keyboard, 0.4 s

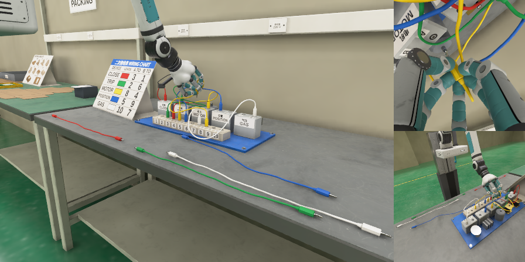R 4 134 1059, 54 61 58, 46 -79 40, 13, tips 0 -23 145, 11 -4 147, 7 8 144, -6 8 145, -11 -4 146. Camera 302, 0 29 96, 100 -2 0

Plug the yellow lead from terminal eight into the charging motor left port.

> d6 f27 w1 k1 q1 l2 x1
